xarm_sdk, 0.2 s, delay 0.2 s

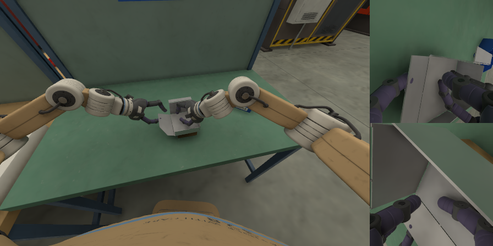R 486 47 64, 44 54 -72, -52 -50 -69, 19, tips 0 -21 146, 0 15 146. L 478 128 82, 45 -62 -64, 38 -51 77, 35, tips 0 21 146, 0 -30 149. Base. Head 3 50. Camera 100 6 477, 64 3 -77, 5 -100 0
right.set_servo_cartesian([485.6, 47.0, 64.1, -136.0, 3.5, -43.0])
right.set_gripper_position(129)
right.move_thumb(0.0, -20.6, 145.7)
right.move_index(0.0, 15.2, 146.0)
left.set_servo_cartesian([478.1, 128.4, 82.1, 129.7, 0.2, 36.3])
left.set_gripper_position(233)
left.move_thumb(0.0, 20.9, 145.7)
left.move_index(0.0, -30.3, 148.9)
base.move(0.0, 0.0, 0.0)
head.move(3.0, 49.9)

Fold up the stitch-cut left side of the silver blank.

right.set_servo_cartesian([483.1, 44.4, 48.5, -136.2, 3.4, -42.7])
right.set_gripper_position(458)
right.move_thumb(0.0, -21.1, 145.7)
right.move_index(0.0, 63.8, 146.4)
left.set_servo_cartesian([482.5, 111.6, 102.6, 129.8, 0.3, 36.2])
left.set_gripper_position(112)
left.move_thumb(0.0, 21.0, 145.7)
left.move_index(0.0, -10.8, 142.6)
base.move(0.2, 0.1, 0.0)
